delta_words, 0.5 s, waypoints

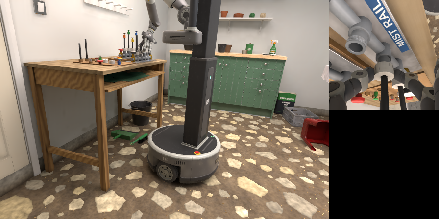R -201 69 1776, -39 86 -32, 56 -5 -83, 32, tips 0 -29 175, 30 103 173, 0 26 177, -30 105 172. Base. Camera 999, 1 32 95, 100 -5 0

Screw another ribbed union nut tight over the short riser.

R right 1 up 1 near 2 cw 35 close 15t500518494i500505497m500473489r500491504 B500500500
